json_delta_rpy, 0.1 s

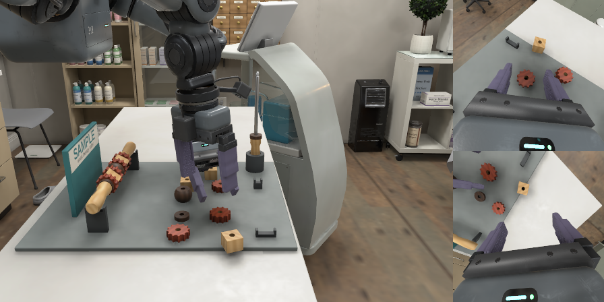R 358 -386 185, 9 0 -100, 71 -70 7, 94. L 374 -224 71, 33 -72 -60, -91 -42 1, 66. Camera 384 -1022 476, 1 93 -36, 100 -1 0

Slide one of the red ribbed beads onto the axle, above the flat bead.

{"left": {"position": {"x": 1.6, "y": -2.9, "z": -9.9}}}
